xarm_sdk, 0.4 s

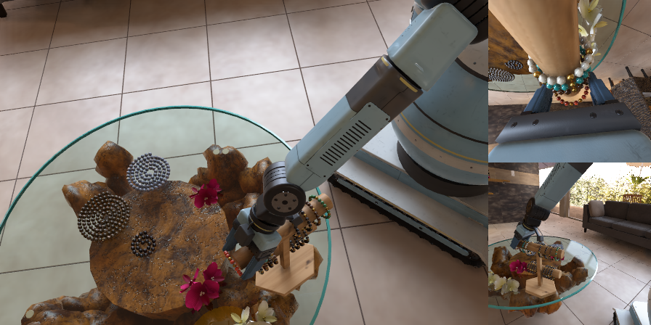R 177 895 247, 17 55 -82, -96 29 0, 67. Camera -110 1089 1127, 42 -38 -83, -77 -63 -10
arm.set_servo_cartesian([177.2, 894.8, 247.2, 179.8, 35.1, -107.2])
arm.set_gripper_position(608)

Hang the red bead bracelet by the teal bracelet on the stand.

arm.set_servo_cartesian([171.3, 877.1, 246.9, 179.8, 35.0, -107.2])
arm.set_gripper_position(569)
